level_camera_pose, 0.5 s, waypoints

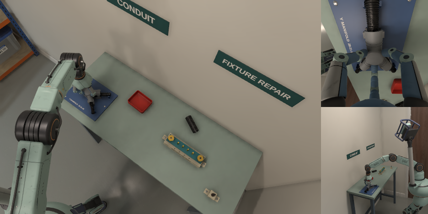R -332 1010 544, 2 100 -2, 92 -1 38, 36, tips 0 -25 146, 23 13 146, -23 14 146. Base. Camera 1079, 4 91 42, 100 -5 0
R417752386502600498592499538036t500500500i500500500m500500500 B500500500

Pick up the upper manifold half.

R417757386502600498592499538022t500509496i487492494m514492494
